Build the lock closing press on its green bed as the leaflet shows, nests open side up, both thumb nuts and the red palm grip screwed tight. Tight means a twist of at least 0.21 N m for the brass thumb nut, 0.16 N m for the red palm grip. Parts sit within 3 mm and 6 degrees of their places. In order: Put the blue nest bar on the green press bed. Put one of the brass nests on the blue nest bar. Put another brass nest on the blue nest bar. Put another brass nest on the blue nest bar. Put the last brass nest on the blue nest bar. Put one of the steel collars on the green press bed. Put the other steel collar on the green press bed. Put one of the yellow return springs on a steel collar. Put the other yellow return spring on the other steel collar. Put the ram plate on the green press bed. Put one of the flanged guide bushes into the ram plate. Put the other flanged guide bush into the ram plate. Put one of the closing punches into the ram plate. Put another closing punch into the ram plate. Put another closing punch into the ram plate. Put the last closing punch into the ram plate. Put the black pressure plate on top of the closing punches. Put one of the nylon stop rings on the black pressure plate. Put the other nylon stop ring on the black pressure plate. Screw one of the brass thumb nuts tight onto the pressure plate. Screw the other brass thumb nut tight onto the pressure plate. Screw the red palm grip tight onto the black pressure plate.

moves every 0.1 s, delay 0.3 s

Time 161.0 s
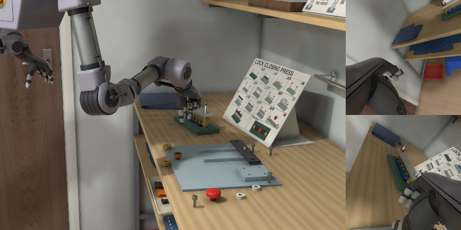C516 R511626666501600504534496594035t515522625i523572626m505572626r489540566l473538559e448589586 L363610735500600500439500420096t515512623i526395624m505394625r484394622l460398603e286568662

R493516451500500500500
R493518453
R495519464
R497518475
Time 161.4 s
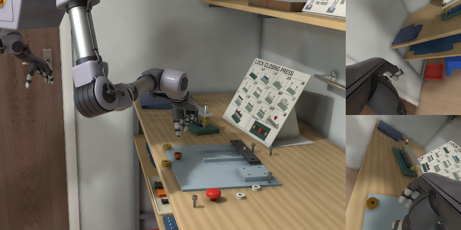C516 R507631645501600504534496594035t515522625i523572626m505572625r489540566l473538559e450581559 L363610735500600500439500420096t515512623i526395624m505394625r484394622l460398603e286568662

R498511488
hold
R500501500
hold
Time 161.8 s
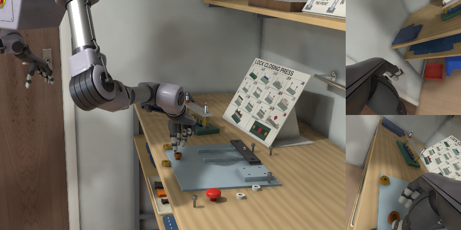C516 R505639631501600504534496594035t515522625i523572626m505572625r489540566l473538559e450572543 L363610735500600500439500420096t515512623i526395624m505394625r484394622l460398603e286568662

R500501500
R500504501
R500508502
R500511502
R500511501t500503500i500497500m500498500
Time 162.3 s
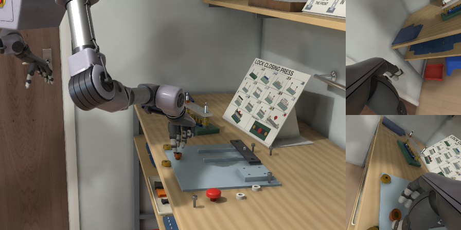C516 R505639630501600504534496594035t515522625i523572626m505572625r489540566l473538559e450572543 L363610735500600500440500420096t515512623i526395624m505394625r484394622l460398603e286568662

R500509500t500506500i499494500m500495500
R500506499t500506500m500495500
R500503500t500506500i499494500m500494500
Rt500506500i499494500m500494500
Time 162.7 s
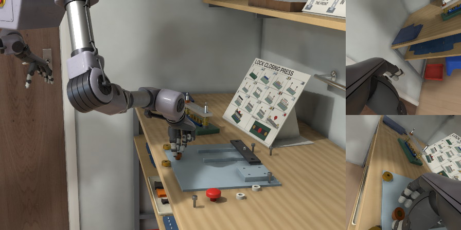C516 R505643631501600504534496594034t515522625i523571626m505571625r489540566l473538559e448574545 L363610735500600500440500420096t515512623i526395624m505394625r484394622l460398603e286569662

Rt500505500i499494500m500494500
Rt501505499i500497499m500498499
Rt502515495i499493497m500494497r500501498l500500498
Rt503524491i499489496m500490495r500500497
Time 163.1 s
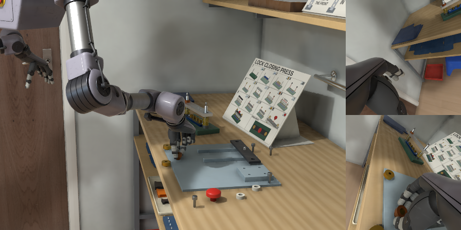C516 R505645631501600504534496594021t515528625i522564626m505565626r489540566l473538559e447575546 L363610735500600500440500420096t515512623i526395624m505394625r484394622l460398603e286568662

Rt503527490i499487496m500488495l500500497
Ri499486495m500487494r500500497
Rt502525491r500500497l500500498
Rl500500498
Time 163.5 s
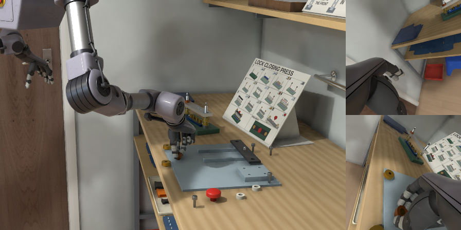C516 R505645631501600504534496594018t515530624i522563625m505564625r489540564l473538558e447575546 L363610735500600500440500420096t515512623i526395624m505394625r484394622l460398603e286568662

Ri499488496r500500497l500500498
R500499500
Rr500501497l500501498
hold
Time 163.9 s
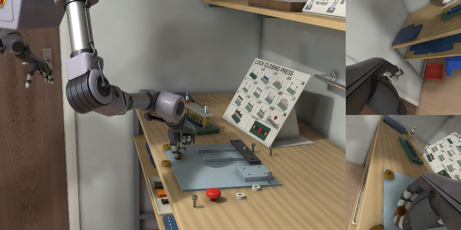C516 R505645631501600504534496594017t515531624i522562625m505564625r489540560l473538555e447575546 L363610735500600500440500420096t515512623i526395624m505394625r484394622l460398603e286568662

hold
R503490508r500501499l500501498
R506479518500501500500
R511472531500502500500
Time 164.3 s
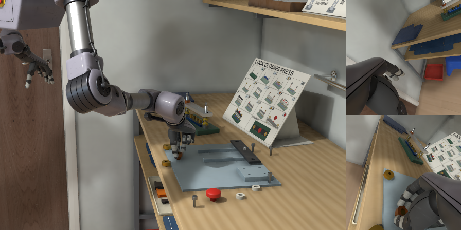C516 R505645631501600504534496594017t515531624i522562625m505564625r488541557l473539553e448575546 L363610735500600500440500420096t515512623i526395624m505394625r484394622l460398603e286568662

R513470540500502500500r500501499l500501499
R515470547500502500500
R515472548500502500500
R515474548500502500500
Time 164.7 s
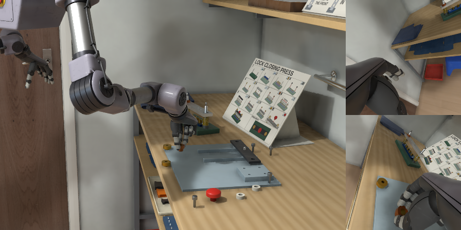C516 R508638638501600504536496593017t515531624i522562625m505564625r488542556l472540551e450577550 L363610734500600500440500420096t515512623i526395624m505394625r484394622l460398603e286568662

R516476548499502500500
R516477550500502499500
R516478550500502499500
R516479549500503500500
